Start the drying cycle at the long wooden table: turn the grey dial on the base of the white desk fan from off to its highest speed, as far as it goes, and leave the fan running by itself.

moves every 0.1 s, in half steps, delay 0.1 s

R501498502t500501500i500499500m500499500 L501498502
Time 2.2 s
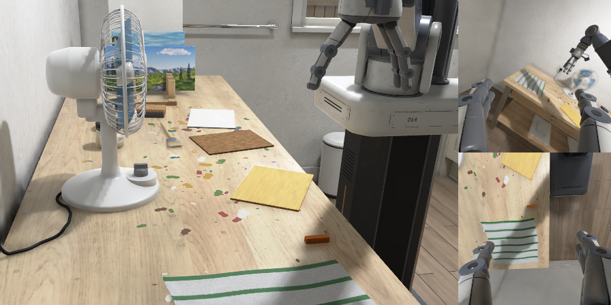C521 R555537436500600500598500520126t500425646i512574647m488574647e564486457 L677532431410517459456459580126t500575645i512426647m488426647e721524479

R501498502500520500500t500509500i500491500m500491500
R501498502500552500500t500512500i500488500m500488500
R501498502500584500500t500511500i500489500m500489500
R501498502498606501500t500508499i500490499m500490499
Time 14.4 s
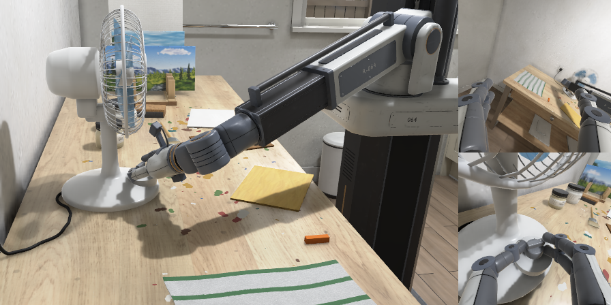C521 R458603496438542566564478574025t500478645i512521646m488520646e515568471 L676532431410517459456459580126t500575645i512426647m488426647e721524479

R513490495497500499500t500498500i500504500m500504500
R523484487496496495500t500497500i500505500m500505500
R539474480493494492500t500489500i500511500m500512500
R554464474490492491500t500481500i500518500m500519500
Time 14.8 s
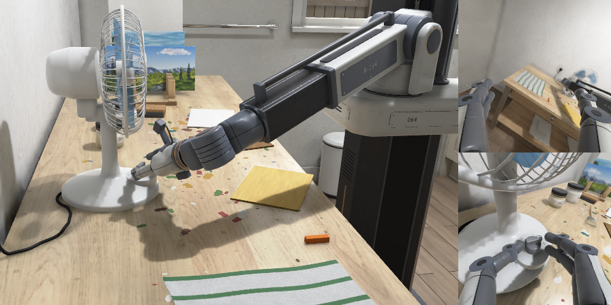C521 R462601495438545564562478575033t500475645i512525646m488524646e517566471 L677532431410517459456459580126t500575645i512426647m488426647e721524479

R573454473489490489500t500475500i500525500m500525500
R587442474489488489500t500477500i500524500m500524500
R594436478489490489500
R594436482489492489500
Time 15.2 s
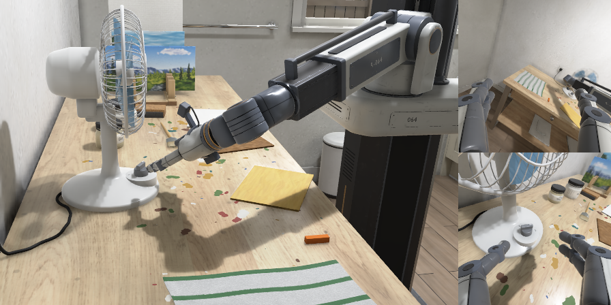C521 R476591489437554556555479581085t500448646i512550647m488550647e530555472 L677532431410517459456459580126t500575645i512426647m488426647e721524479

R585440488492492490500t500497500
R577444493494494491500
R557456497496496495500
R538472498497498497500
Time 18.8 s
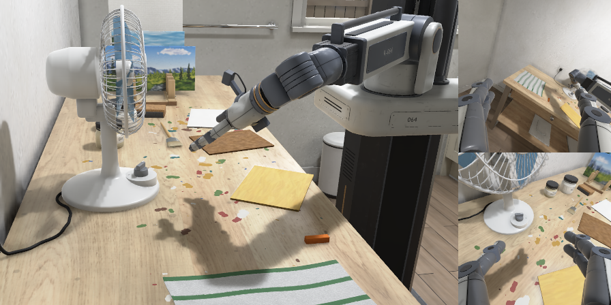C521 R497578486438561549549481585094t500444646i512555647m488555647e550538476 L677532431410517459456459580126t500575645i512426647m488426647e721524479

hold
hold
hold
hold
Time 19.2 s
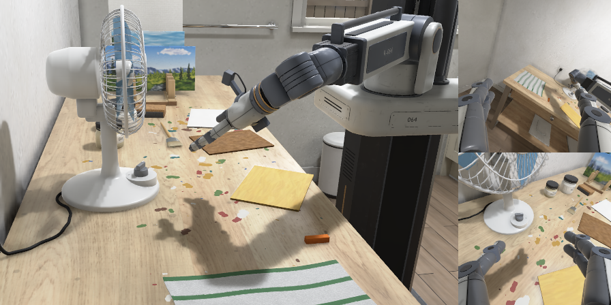C521 R497578486438561549549481585094t500444646i512555647m488555647e550538476 L677532431410517459456459580126t500575645i512426647m488426647e721524479

hold
hold
hold
hold
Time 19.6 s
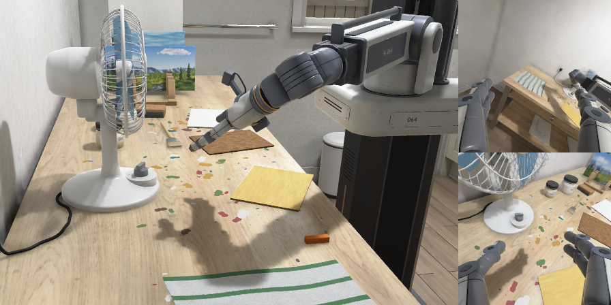C521 R497578486438561549549481585094t500444646i512555647m488555647e550538476 L677532431410517459456459580126t500575645i512426647m488426647e721524479

hold
hold
hold
hold
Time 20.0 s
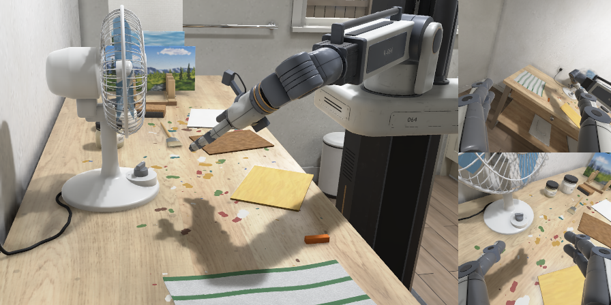C521 R497578486438561549549481585094t500444646i512555647m488555647e550538476 L677532431410517459456459580126t500575645i512426647m488426647e721524479

hold
hold
hold
hold
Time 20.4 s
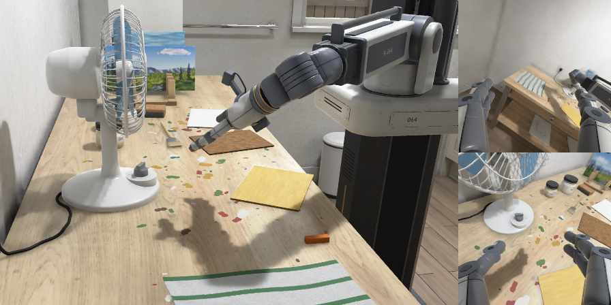C521 R497578486438561549549481585094t500444646i512555647m488555647e550538476 L677532431410517459456459580126t500575645i512426647m488426647e721524479

hold
hold
hold
hold
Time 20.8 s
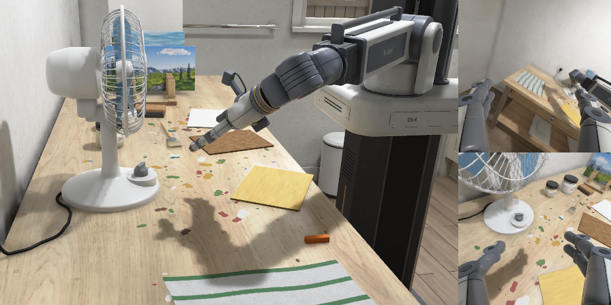C521 R497578486438561549549481585094t500444646i512555647m488555647e550538476 L677532431410517459456459580126t500575645i512426647m488426647e721524479

hold
hold
hold
hold
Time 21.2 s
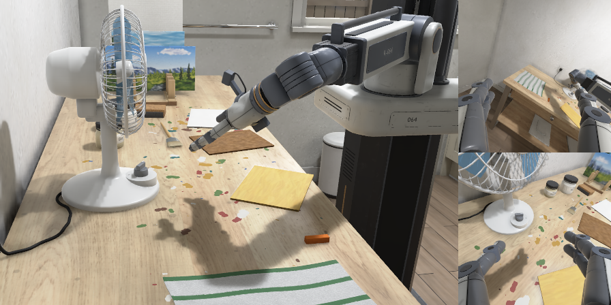C521 R497578486438561549549481585094t500444646i512555647m488555647e550538476 L677532431410517459456459580126t500575645i512426647m488426647e721524479

hold
hold
hold
hold
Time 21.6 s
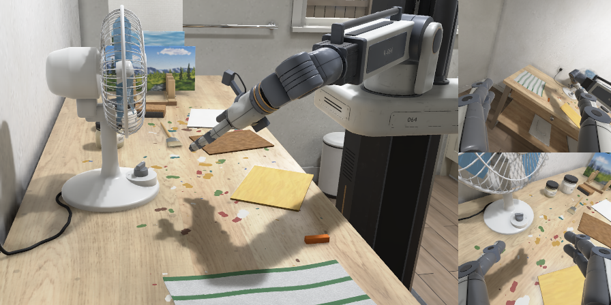C521 R497578486438561549549481585094t500444646i512555647m488555647e550538476 L677532431410517459456459580126t500575645i512426647m488426647e721524479

done
